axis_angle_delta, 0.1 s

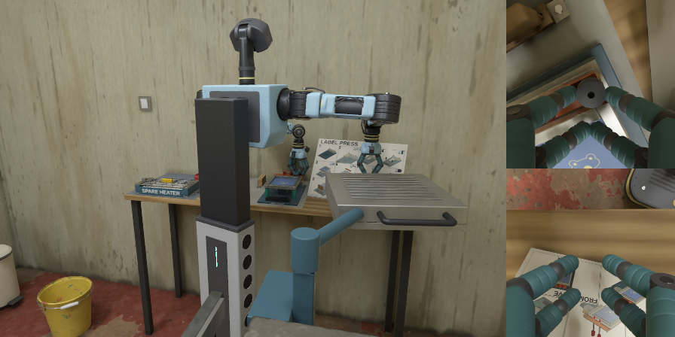R 406 -380 1030, 0 0 -100, -35 94 0, 21, tips 19 -18 131, 19 18 131, -19 18 131, -19 -18 131. L 506 22 946, 0 1 -100, -13 -99 -1, 23, tips 19 20 130, 19 -19 131, -19 -7 127, -19 7 127. Base. Camera -1067 -850 1426, 78 58 -25, 59 -81 -2

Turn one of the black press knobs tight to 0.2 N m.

right position: 0.0 0.0 0.0; gripper: 2.0; thumb: 0.0 0.1 0.0; index: 0.0 0.0 0.0; middle: 0.0 0.0 0.0; ring: 0.0 0.1 0.0
left position: 0.3 -1.0 0.0; rotation: -0.01 0.00 1.00 31.5; gripper: 3.1; thumb: 0.0 0.5 0.0; index: 0.0 -0.5 -0.1; middle: 0.0 -1.0 0.1; ring: 0.0 1.0 0.1
base: 0.0 0.0 0.0
